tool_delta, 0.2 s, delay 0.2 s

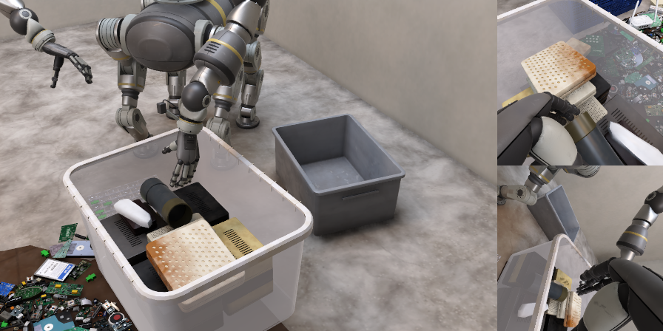R -507 659 1375, 10 86 -50, 99 -6 9, 81, tips 13 -10 103, 18 89 104, 3 90 105, -11 90 102, -24 88 86. L -229 809 1170, -56 79 25, -29 -48 83, 81, tips 13 10 103, 18 -89 104, 3 -90 105, -11 -90 102, -24 -88 86. Camera 1151, -2 57 82, 100 3 0

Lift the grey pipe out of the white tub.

R509490498497493482500 L505490516508478494500
